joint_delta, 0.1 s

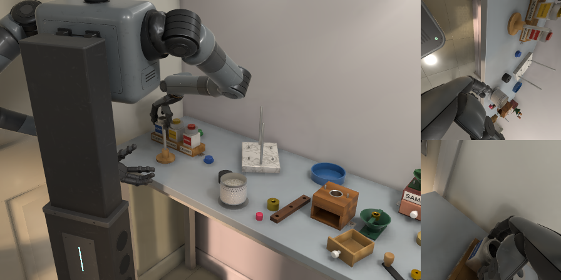R joints 43 27 -71 86 55 -40 -7, 518 64 74, 0 0 -100, 33 94 0, 53, tips 17 11 123, 27 80 125, 6 81 125, -13 41 63. L joints -57 30 -41 123 96 -31 42, 100 -67 143, 20 -91 35, -35 27 90, 96, tips 17 13 122, 29 -106 123, 6 -107 125, -18 -107 121. Torso joints 867. Base. Camera -967 -680 818, 84 30 -45, 34 -94 0

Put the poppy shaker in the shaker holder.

R501502501505500497502499t500501500i501500500m500500500r500500503
